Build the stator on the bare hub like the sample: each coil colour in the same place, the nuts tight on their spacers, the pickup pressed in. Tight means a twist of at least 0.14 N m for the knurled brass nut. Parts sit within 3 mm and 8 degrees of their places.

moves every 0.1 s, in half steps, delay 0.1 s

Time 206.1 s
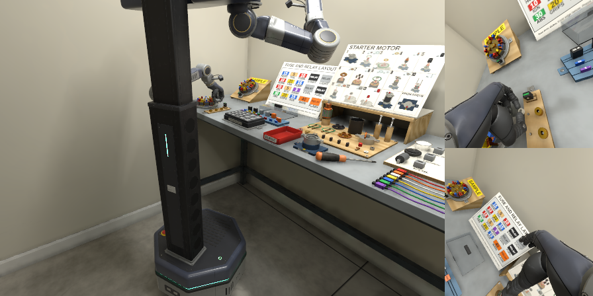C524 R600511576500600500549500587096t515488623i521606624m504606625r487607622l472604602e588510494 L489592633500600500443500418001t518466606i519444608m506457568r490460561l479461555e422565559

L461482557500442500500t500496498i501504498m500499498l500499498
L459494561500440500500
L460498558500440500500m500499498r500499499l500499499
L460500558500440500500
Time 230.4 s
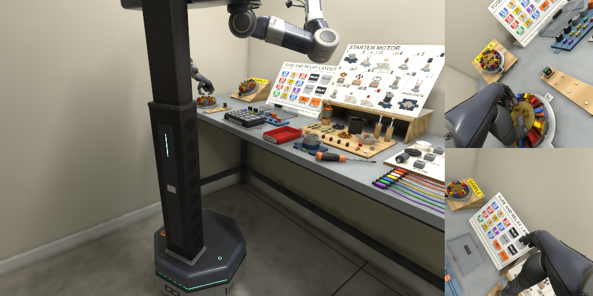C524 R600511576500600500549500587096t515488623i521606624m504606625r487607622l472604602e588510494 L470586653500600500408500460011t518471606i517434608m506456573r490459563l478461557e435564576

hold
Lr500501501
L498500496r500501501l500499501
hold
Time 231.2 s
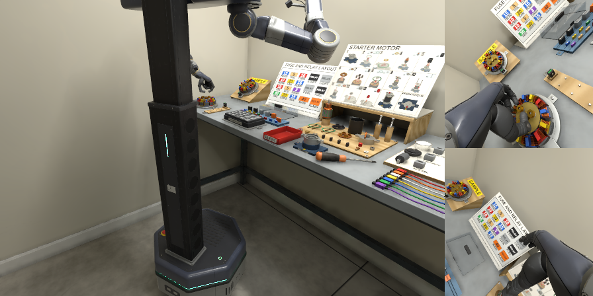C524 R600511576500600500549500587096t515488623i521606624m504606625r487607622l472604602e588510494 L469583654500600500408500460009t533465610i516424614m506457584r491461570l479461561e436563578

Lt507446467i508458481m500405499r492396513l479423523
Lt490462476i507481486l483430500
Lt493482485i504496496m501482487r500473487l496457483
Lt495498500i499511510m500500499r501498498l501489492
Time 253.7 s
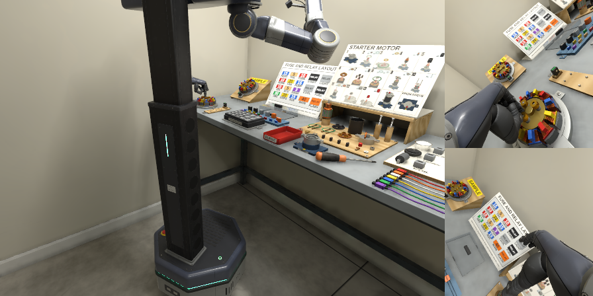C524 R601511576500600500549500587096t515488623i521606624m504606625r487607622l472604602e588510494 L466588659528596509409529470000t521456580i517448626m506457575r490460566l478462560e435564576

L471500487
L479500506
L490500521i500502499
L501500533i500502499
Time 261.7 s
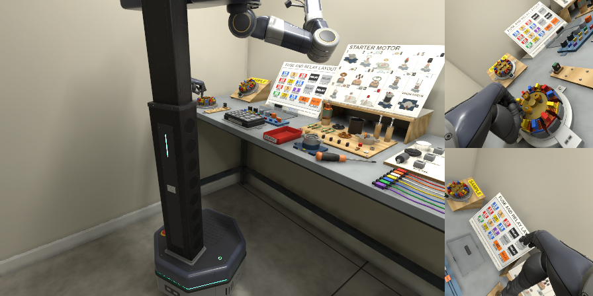C524 R600510577500600500549500587096t515488623i521606624m504606625r487607622l472604602e588510495 L463589662528596508409529470000t521456580i518459622m506457575r490460566l478462560e437562581

L507496474i499500500
L495496462i499499500
L485500456i499498501
L473502464i500502499
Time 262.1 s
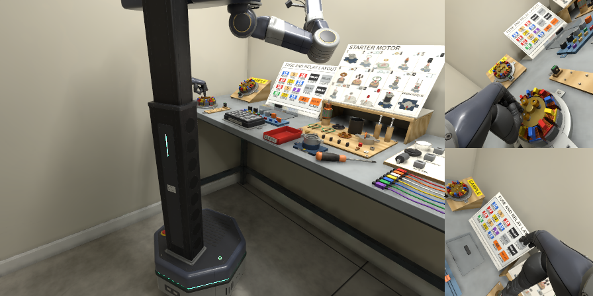C524 R600511576500600500549500587096t515488623i521606624m504606625r487607622l472604602e588510494 L465588659528595510409530470000t521456580i516447626m506457575r490460566l478462560e436563577

L467504479i500505499
L468504503i501510497
L477504525
L491504540i501508498
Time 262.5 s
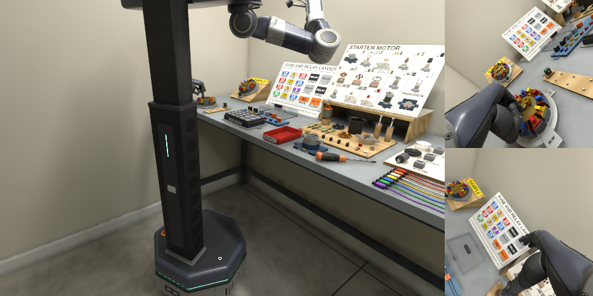C524 R601511575500600500549500587096t515488623i521606624m504606625r487607622l472604602e588510494 L462588655529596507409530472000t521456580i516446626m506457575r490460566l478462560e434564574

L495504549i501510497
L500504549
L503506550i500503499
L496506547i500502499
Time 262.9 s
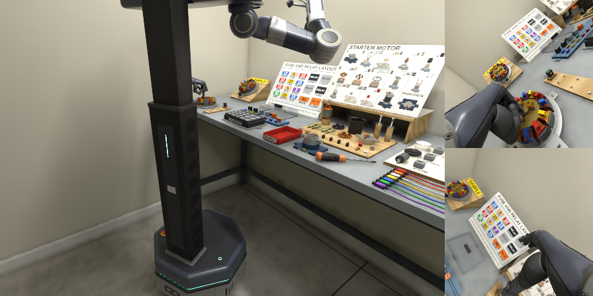C524 R601510574500600501549500587096t515488623i521606624m504606625r487607622l472604602e588510494 L466588656529596505408529472000t521457580i519460622m506457575r490460566l478462560e436563579

Li499498501
Li499496502
Li498494503
L483504542i498492504
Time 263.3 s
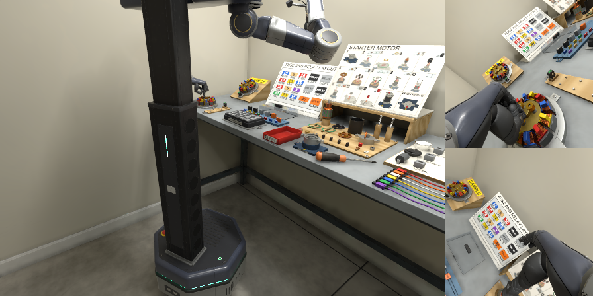C524 R600510574500600500549500587096t515488623i521606624m504606625r487607622l472604602e588509495 L467588657529596505409529471000t521457581i519464620m506457575r490460566l478462560e437563579

L485504532i497490504
L486504521i497489505
L479504508i496487505
L474504497i496484506
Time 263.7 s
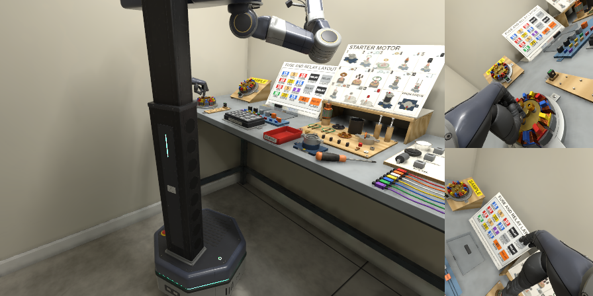C524 R600510575500600500549500587096t515488623i521606624m504606625r487607622l472604602e588509495 L467588657529596506409529471000t521457581i519462621m506457575r490460566l478462560e436563577

L469506495i496485504
L469504500
L473504513i497493502
L480502528i498496501
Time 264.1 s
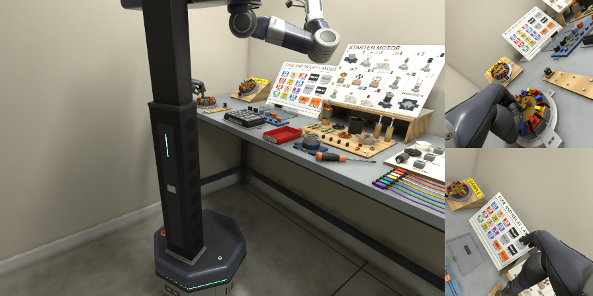C524 R600511576500600500549500587096t515488623i521606624m504606625r487607622l472604602e588510495 L462589654528596507409529471000t521456580i516445626m506457575r490460566l478462560e434564574

L489502541
L500504554i498501500
L507504555i498500500
L509504554i497497501
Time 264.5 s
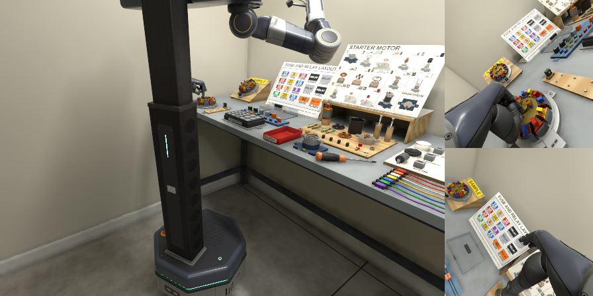C524 R600510574500600501549500587096t515488623i521606624m504606625r487607622l472604602e588510494 L464588656529596505408529473000t521456580i518453624m506457575r490460566l478462560e436563578

L501504551i496492503
hold
hold
hold
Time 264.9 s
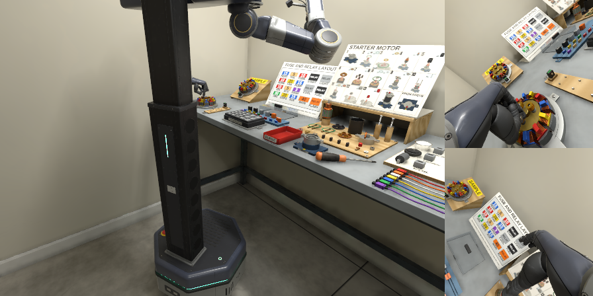C524 R600510574500600501549500587096t515488623i521606624m504606625r487607622l472604602e588509495 L467588657529596505409529472000t521457581i519463620m506457575r490460566l478462560e436563579

L488504535i495484506
L492504524i495482506
L497502513i494481506
L504502503i494477507
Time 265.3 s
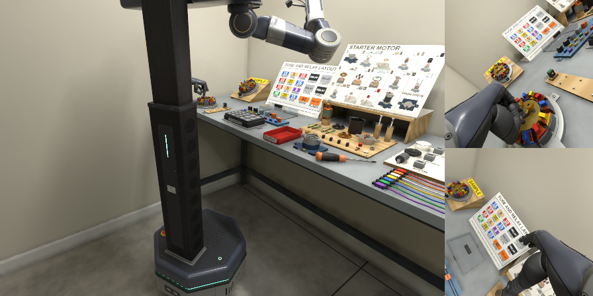C524 R600510575500600500549500587096t515488623i521606624m504606625r487607622l472604602e588509495 L467588657528596506409529470000t521457580i519462621m506457575r490460566l478462560e436563577

L509500500i493475507
L513500498i493475506
L515500495i498495501
L519500488i499500500
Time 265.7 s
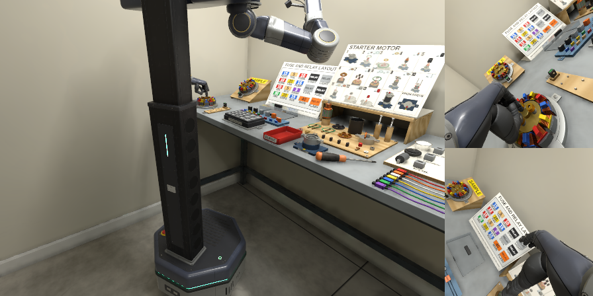C524 R600511577500600500549500587096t515488623i521606624m504606625r487607622l472604602e588510495 L468588657528596509409529470000t521456580i516445627m506457575r490460566l478462560e434564574

L516498479i499500500
L509498473i499497501
L494500470i500504499
L482500469i501506498
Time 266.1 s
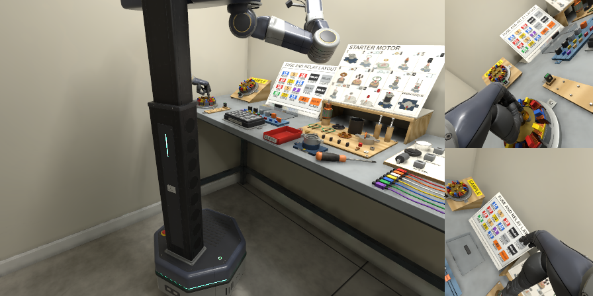C524 R601511576500600500549500587096t515488623i521606624m504606625r487607622l472604602e588510494 L471588652528596509409529470000t521456580i516445626m506457575r490460566l478462560e433564570

L473500478i501504499
L469502487i501507498
L471500505i501509498
L480500523i501511497
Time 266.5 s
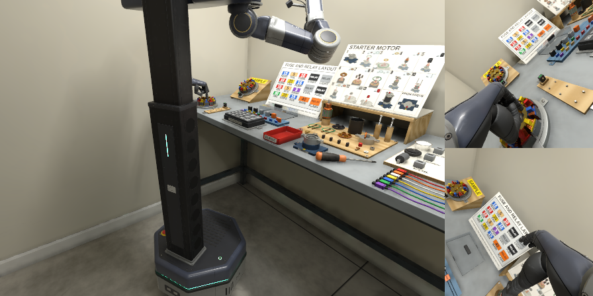C524 R601511576500600500549500587096t515488623i521606624m504606625r487607622l472604602e588510494 L467588647528596508409529471000t521456580i516443627m506457575r490460566l478462560e430565565

L493500539i501511497
L500500549
L503502550i500509497
L504502545i500508497
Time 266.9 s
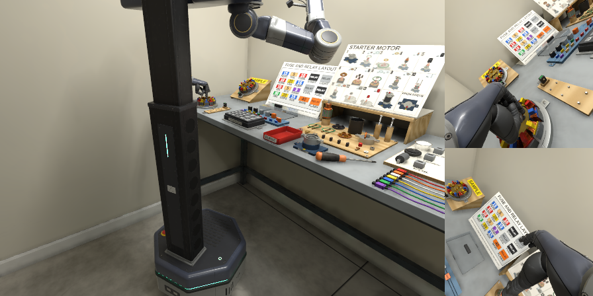C524 R601510574500600500549500587096t515488623i521606624m504606625r487607622l472604602e588510494 L470588649529596505408529473000t521456580i519453624m506457575r490460566l478462560e433564570

L501500533i499504498
L493500517i500504498
L483502484i500506498
L478500464
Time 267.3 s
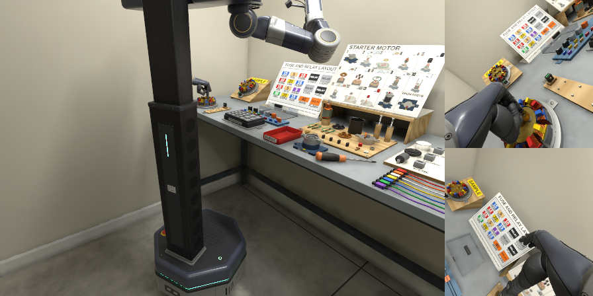C524 R600511578500600499549501587096t515488623i521606624m504606625r487607622l472604602e588510495 L471588653528596508409530470000t521456580i517452624m506457575r490460566l478462560e433564571

L471500463i500506498
L465502475i501511497
L466502504
L478502527i502513495
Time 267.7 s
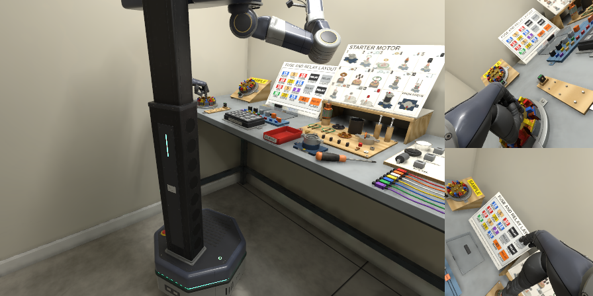C524 R601511575500600500549500587096t515488623i521606624m504606625r487607622l472604602e588510494 L467588647528596509409529471000t521456580i517453624m506457575r490460566l478462560e430565565

L500502536i500501500
L514500533i500498501e524496530
L521498521
L525498505i499496501
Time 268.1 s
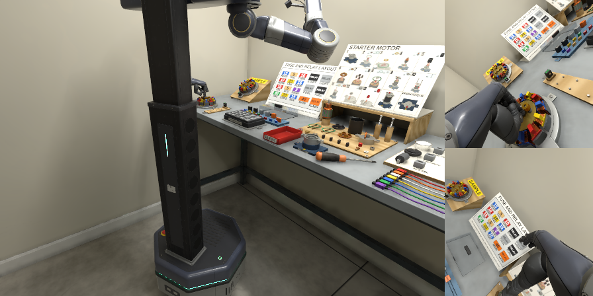C524 R600511577500600500549500587096t515488623i521606624m504606625r487607622l472604602e588510494 L468589655528596508409529470000t521456580i518455624m506457575r490460566l478462560e434564571

L515498490i499497501
L504500478
L493500468i499497501
L484500463i500501500
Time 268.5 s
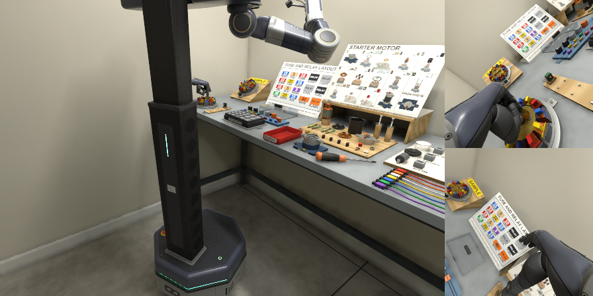C524 R600511576500600500549500587096t515488623i521606624m504606625r487607622l472604602e588510494 L471589653528596509409529470000t521456580i516448626m506457575r490460566l478462560e434564570

L474500470i500503499
L470500484i501507498
L471500505i501510498
L478502522i502511497
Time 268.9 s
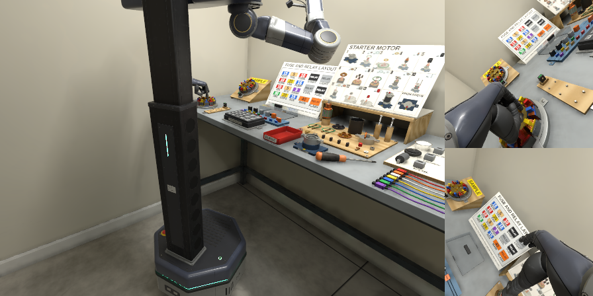C524 R601511575500600500549500587096t515488623i521606624m504606625r487607622l472604602e588510494 L468589647528596508409529471000t521456580i516442627m506457575r490460566l478462560e431565565

L490502538i501511497
L499500547i500510497
L503500546i500511496
L503502546
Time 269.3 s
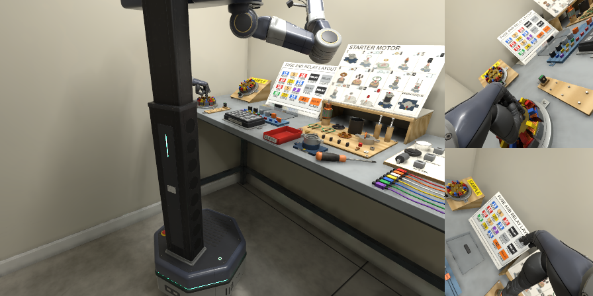C524 R601511574500600500549500587096t515488623i521606624m504606625r487607622l472604602e588510494 L470589649528596505408529473000t521456580i518454624m506457575r490460566l478462560e434564570

L495502543i500505498
hold
Li500505498
Li500503499
